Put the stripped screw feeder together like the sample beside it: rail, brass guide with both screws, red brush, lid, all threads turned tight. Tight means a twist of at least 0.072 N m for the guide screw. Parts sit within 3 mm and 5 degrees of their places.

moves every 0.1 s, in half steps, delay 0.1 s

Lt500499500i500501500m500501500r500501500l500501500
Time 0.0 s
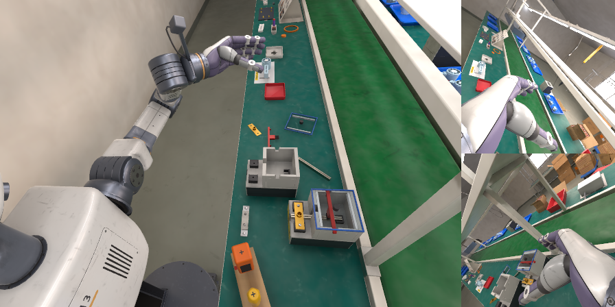C550 R520616250501520598600508497096t515488623i521606624m504606625r487607622l472604602e445660164 L506568382597520490488505401096t515512623i521394624m504394625r487393622l472396602e424616412

R503490484501504497500 Lt500489501i500512501m500512500r500512500l500509505
R510474459502510493500 Lt500488501i500514501r500512500l500508504
R514456426503518489500 Lt500486501i500513500m500512500r500512500
R516440402502524487500 Lt500487500i500512500m500512500r500512500l501511503
R512436395502526487500 Lt500488500i500512500m500512500r500512500l500513502
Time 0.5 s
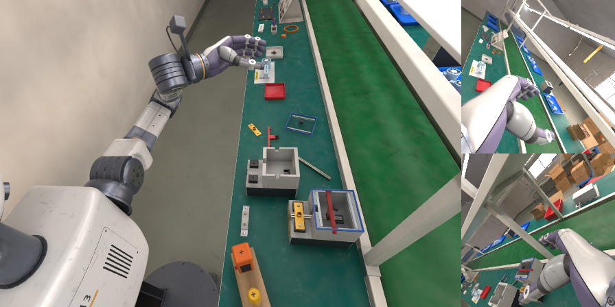C550 R523609238512519597599502487096t515488623i521606624m504606625r487607622l472604602e442657159 L506568382597520490488505401068t515495625i521413625m504410625r488410622l473409609e424617412

R507438399502524487500 Lt500488500i500512500m500512500r500512500l500512501
R502450415502520487500e474484473 Lt500489500i500512500m500512500r500512500
R500462435501516489500e479490482 Lt500490500i500511500m500512500r500512500l500508499
R500476460e488494489 Lt500491500i500505500m500505500r500505500l500508499
R498488482 Lt500497500i500503500m500505500r500505500l500503500
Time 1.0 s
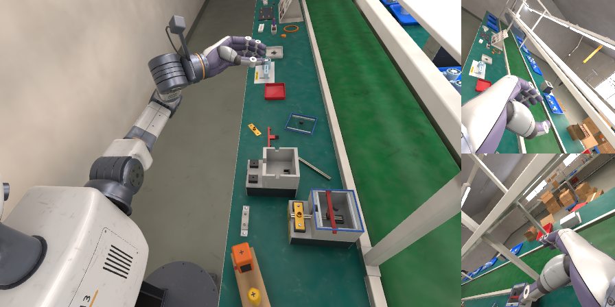C550 R524597219529516594596493472096t515488623i521606624m504606625r487607622l472604602e437653153 L506568382597520490488505401033t515478625i521430625m504428625r488428622l473427609e424616412

Lt500497500l500502500
Lt500494498i500505499m500503499
Lt500499500i500501500m500501500
Lt500500501i500499500 B500500502
Lt500502500 B500500513
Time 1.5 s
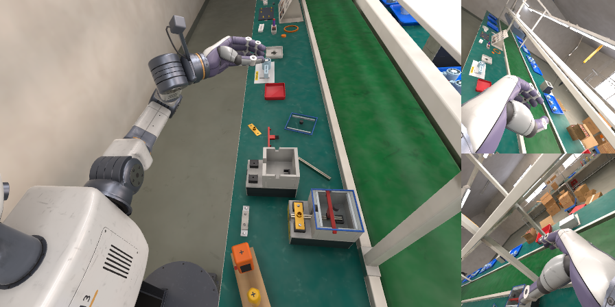C550 R524597218529516594596493472096t515488623i521606624m504606625r487607622l472604602e437653152 L506568382597520490488505401027t515474624i521433625m504431625r488431622l473429609e424617412

B500500530
R501500502 B500500547
B500500556
Lt500500501 B500500555
R500500500500502500500 B500500542
